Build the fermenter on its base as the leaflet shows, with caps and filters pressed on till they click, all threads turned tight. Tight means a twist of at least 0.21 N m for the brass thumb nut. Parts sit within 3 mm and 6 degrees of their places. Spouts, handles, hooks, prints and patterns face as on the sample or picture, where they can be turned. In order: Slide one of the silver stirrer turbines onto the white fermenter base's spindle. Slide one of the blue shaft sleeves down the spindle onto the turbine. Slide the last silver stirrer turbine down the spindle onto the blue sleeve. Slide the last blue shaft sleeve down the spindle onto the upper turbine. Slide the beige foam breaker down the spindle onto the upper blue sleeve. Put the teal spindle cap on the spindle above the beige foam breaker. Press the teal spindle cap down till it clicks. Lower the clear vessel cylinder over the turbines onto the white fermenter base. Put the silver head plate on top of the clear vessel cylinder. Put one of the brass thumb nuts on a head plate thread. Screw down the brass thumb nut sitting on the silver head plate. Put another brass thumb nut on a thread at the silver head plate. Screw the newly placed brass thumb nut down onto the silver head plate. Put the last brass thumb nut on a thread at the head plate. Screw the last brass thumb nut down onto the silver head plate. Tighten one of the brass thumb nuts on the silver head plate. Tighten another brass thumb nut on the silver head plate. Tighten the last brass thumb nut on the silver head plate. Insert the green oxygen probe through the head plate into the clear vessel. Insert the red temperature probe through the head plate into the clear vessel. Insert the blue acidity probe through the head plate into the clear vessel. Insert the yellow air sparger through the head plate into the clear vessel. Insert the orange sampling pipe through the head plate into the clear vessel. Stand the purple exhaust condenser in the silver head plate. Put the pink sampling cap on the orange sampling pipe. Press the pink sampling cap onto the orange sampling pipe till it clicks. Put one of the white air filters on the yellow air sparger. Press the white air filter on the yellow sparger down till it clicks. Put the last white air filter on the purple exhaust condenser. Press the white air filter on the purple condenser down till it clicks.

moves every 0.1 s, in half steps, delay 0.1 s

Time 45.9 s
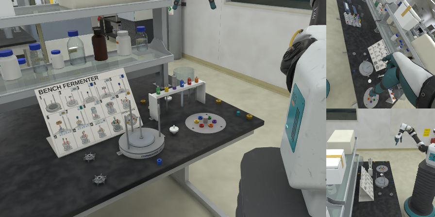C529 R519534470501600500402501519072t515488623i516605624m506544574r490540566l479539560e617518464

B535519502
B533518502
B530516502
B526514502
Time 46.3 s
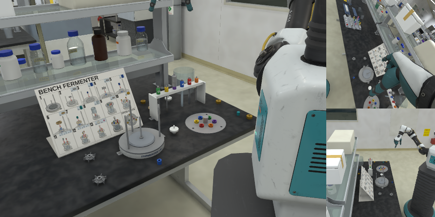C529 R500534464501600500402501518072t515488623i516605624m506544574r490540566l479539560e596518458

B522512501
B518510501
B515508501
B511506501
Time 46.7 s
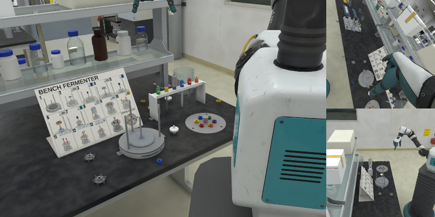C529 R490534460501600500402501518072t515488623i516605624m506544574r490540566l479539560e587518455

B508504500
hold
hold
hold
